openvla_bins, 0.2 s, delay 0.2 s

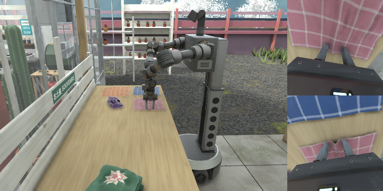R 41 16 1842, 0 93 36, 100 -1 4, 43. L 51 97 1631, -1 93 36, 100 -1 4, 43. Base. Camera 1486, 0 -93 -36

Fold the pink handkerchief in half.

128 128 128 128 128 128 93 128 128 128 128 128 128 92 128 128 128
